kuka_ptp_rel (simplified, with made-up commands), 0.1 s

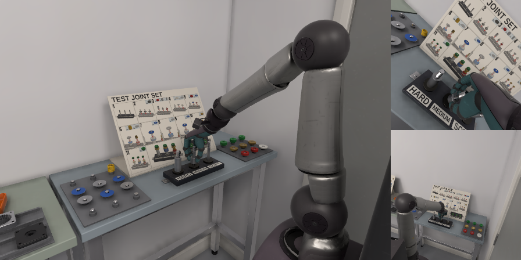R joints -9 9 -29 114 33 26 -41, 504 -92 40, 0 0 -100, 100 -5 0, 17, tips 15 31 124, 24 62 125, 6 63 124, -10 43 56, -22 42 51. Torso joints 487. Base. Camera -28 547 428, 61 -73 -32, -76 -64 3

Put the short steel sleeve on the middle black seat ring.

PTP_REL {A1 -0.02, A2 -0.01, A3 0.00, A4 0.06, A5 0.08, A6 -0.06, A7 -0.07}
GRIP(1.6)
